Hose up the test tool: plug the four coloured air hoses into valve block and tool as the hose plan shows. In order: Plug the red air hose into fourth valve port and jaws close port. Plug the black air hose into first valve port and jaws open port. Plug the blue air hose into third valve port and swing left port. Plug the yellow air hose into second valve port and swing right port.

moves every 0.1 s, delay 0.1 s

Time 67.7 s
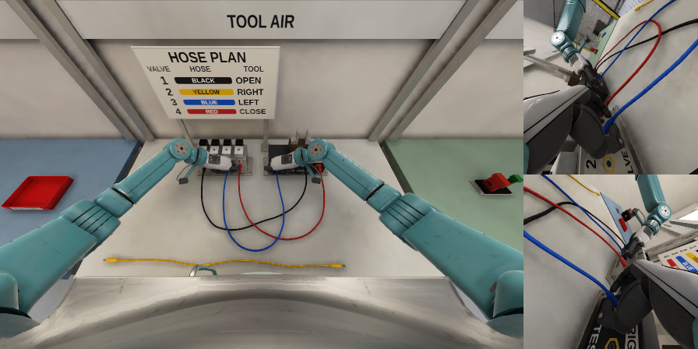C555 R515646353488594531401488500009t518530606i518564608m506543574e581590282 L466645353511594532401512500009t518470606i518436608m507457574e410589277 E500556

Rt500503500i501497500 Lt500497500i500502500
Rt500505500i501495500 Lt500495500i501505500
Ri501495500
Ri500495500 Li501505500
Ri500495500 Lt500503500i500502500
Rt500500499i500496498 Lt501496497i501506497m500500499
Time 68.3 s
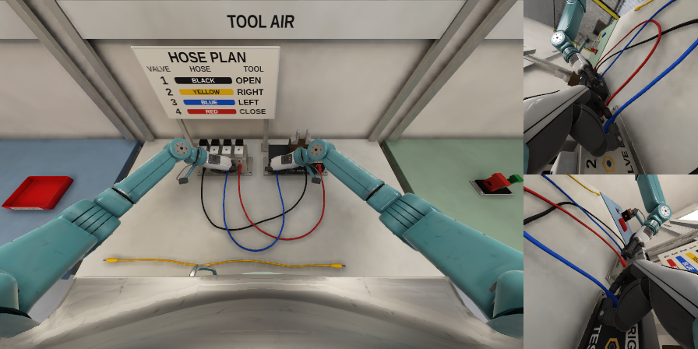C555 R515646353488594531401488500003t518534606i518560609m506543574e581590282 L466645353511594532401512500003t518466607i519440608m507457574e410589277 E500556

Rt501508495i502490493m500500498 Lt501488493i502512493m500500497
Rt502516491i504485489m501500497 Lt502481489i503516489
Rt502517490i503484489m501500497 Lt502483490i503515490m500500497
Rt502518490i504483489m500500497 Lt502482490i504517489m500500497
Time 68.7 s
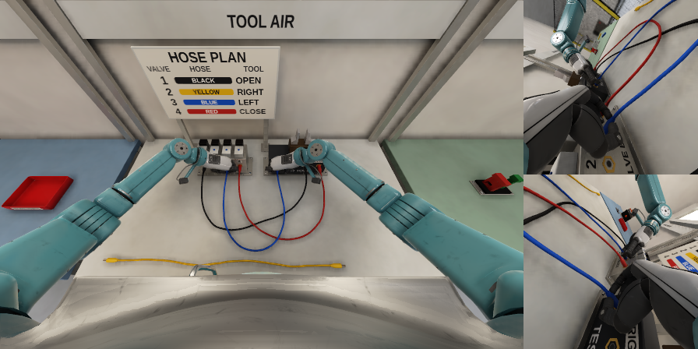C556 R515646353488594531401488500001t518535605i518558607m507543571e581590282 L466645353511594532401512500001t519465605i519442607m507456571e410589277 E500556

Rm500500497 Lm500500497
Rt502517491i503482489m500500497 Li503518489m500500497
Rm500500497 Lm500500497
hold
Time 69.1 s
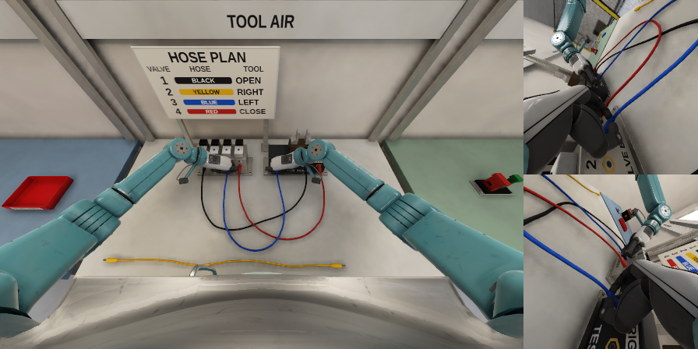C555 R515646353488594531401488500000t518535605i519557608m507543568e581590282 L466645353512594532401512500001t518465606i519442608m507456567e410589277 E500556

Rm500500497 Lm500500497
R501499501 L500500502
R501498503 L500501503
R502498505m500501498 L499500505i503518488m500499498
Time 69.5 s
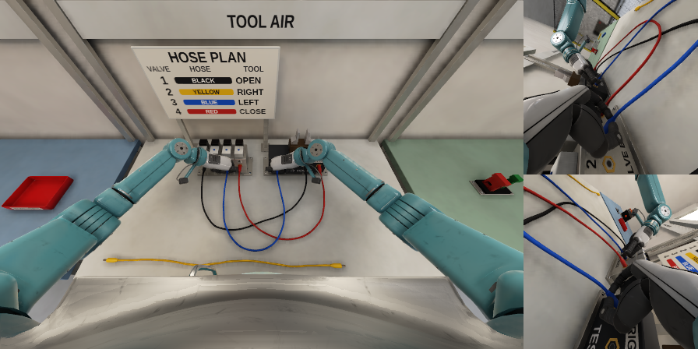C555 R515646354488594531401488500000t518535605i519557608m507543565e581590282 L466645353512594531401512500001t519465606i519442608m507456564e410589277 E500555

R502498507 L499500508
R502498509 L498499510
R502498511 L498498511
R502499511 L498498511
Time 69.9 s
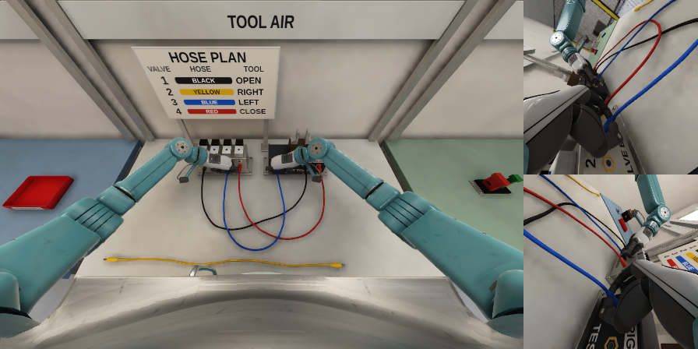C555 R516645355488595530401488499000t519535605i519557608m507544563e580590284 L466645355512594531401512501000t520464605i519442608m507455563e411589279 E500556

hold
hold
hold
hold
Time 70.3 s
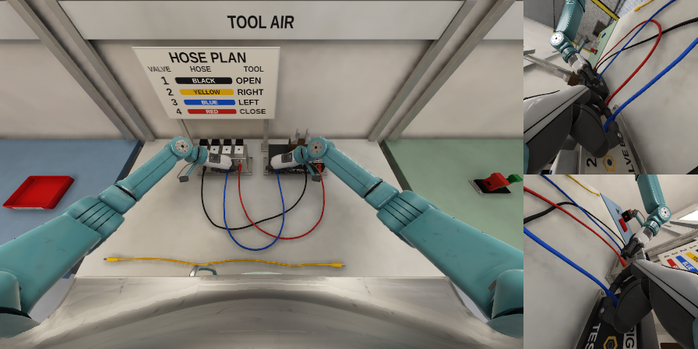C555 R515646355488595530401488499000t519535605i519557608m506544563e579590284 L466645355512594531401512501000t520464605i519442608m507455563e411589280 E500556

hold
L498500510
R502499510
R502499512 L498500512
R502498514501501500500 L498499513
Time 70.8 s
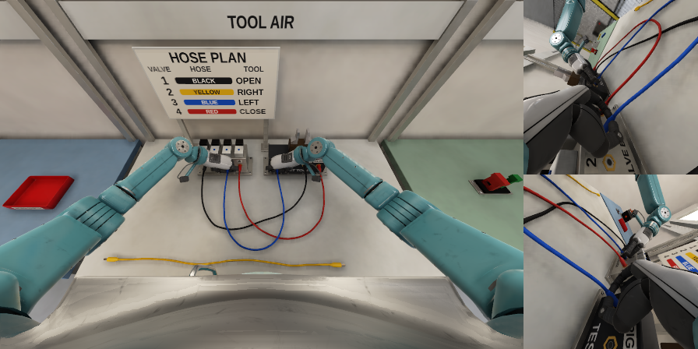C555 R515646356488595530401488499000t519535605i519557608m507544563e579590284 L466646355512594531401512501000t520464605i519442607m507455563e412589280 E500555

R502498515 L497499515
R503498516 L497498516
R504498517 L497498517
R504498517 L497499515
